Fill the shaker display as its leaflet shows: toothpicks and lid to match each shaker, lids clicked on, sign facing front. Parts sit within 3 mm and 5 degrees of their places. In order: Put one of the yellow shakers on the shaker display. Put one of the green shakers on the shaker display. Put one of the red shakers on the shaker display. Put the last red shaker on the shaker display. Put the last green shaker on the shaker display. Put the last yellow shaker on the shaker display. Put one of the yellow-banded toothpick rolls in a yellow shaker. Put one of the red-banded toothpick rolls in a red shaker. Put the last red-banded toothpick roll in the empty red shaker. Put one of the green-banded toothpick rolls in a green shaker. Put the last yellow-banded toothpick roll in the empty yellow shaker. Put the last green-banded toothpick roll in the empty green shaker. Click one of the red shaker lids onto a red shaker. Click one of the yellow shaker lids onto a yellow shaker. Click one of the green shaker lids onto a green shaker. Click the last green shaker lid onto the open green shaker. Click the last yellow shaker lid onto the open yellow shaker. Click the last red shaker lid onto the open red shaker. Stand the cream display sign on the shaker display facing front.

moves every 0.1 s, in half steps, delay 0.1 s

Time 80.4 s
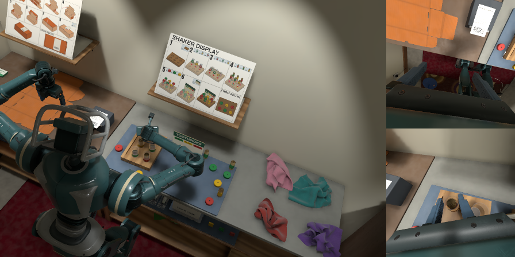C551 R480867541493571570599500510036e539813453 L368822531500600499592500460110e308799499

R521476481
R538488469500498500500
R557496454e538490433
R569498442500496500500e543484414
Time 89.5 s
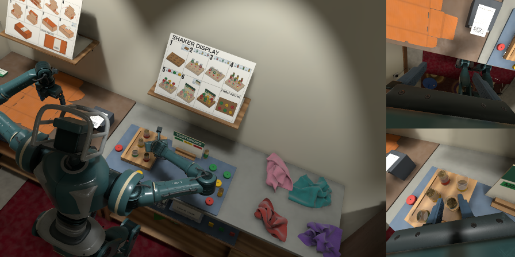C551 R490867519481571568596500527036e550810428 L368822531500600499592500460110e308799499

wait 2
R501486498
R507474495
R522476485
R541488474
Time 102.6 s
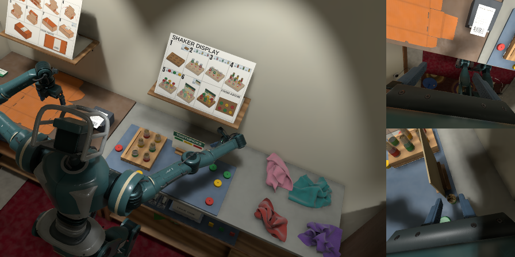C551 R566870516446579529547500588040e535817457 L368822531500600499592500460110e308799499

R489512507e530498462
R488510506
R493518502
R499524502
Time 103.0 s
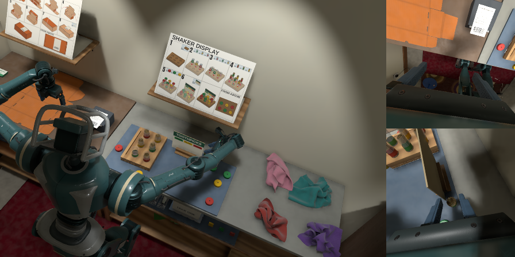C551 R564873518446579529547500588040e540817450 L368822531500600499592500460110e308799499

R499520502
R499512502
hold
hold
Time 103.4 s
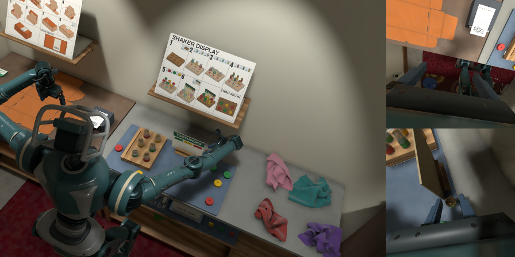C551 R564876518446579529548500588040e538819453 L368822531500600499592500460110e308799499

hold
R500500500500500500480
hold
hold
hold
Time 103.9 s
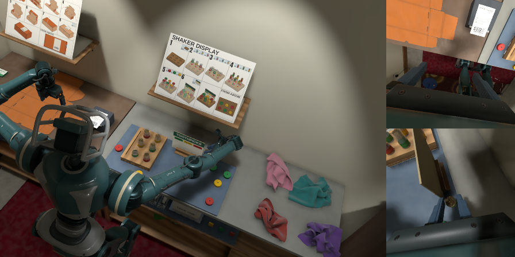C551 R564876518446579529548500588026e537820453 L368822531500600499592500460110e308799499

hold
hold
R500500500500500500493
R500500500500500500504
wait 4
R507484491
R515468478
R521462463
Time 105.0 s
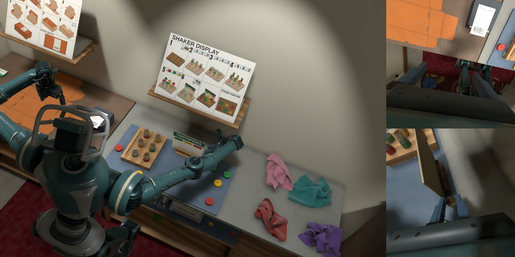C551 R565874517446579529548500588025e539819452 L368822531500600499592500460110e308799499

R522468453
R513478454
R498486460
R472486470
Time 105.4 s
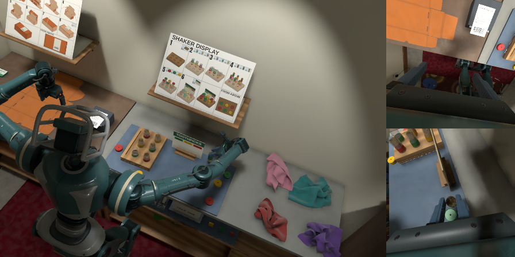C551 R568868508446579529548500588025e547814438 L368822531500600499592500460110e308799499

R449482477
R424478486
R407476492
R398476496
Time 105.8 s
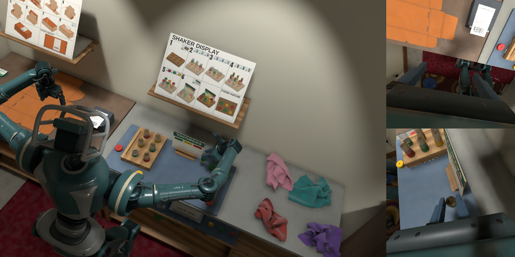C551 R558865504446579529548500588025e552811422 L368822531500600499592500460110e308799499

R398476500
R396476502
R396476502
R398476503e501486496
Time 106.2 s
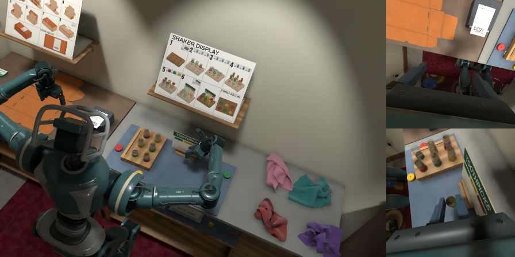C551 R534859504446579530548500588025e553809413 L368822531500600499592500460110e308799499

R398476506
R398476506
R397478505
R398476506
